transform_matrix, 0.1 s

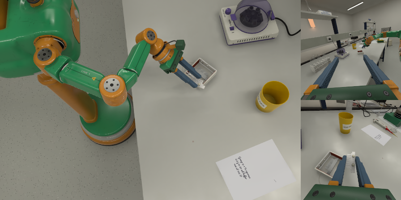R 509 -236 83, 63 -44 -63, -52 -85 8, 28. L 272 348 255, 62 -78 -7, -78 -62 -4, 80. Camera 382 -607 914, -4 36 -93, 99 -12 -9
right matrix: 0.575 -0.517 0.634 0.509 -0.280 -0.852 -0.442 -0.236 0.769 0.077 -0.635 0.083; gripper: 0.028
left matrix: 0.010 -0.783 0.622 0.272 -0.082 -0.620 -0.780 0.348 0.997 -0.043 -0.071 0.255; gripper: 0.080

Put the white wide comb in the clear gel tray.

right matrix: 0.518 -0.651 0.555 0.523 -0.364 -0.755 -0.546 -0.210 0.774 0.081 -0.628 0.084; gripper: 0.023
left matrix: 0.008 -0.784 0.620 0.272 -0.082 -0.619 -0.781 0.349 0.997 -0.044 -0.070 0.255
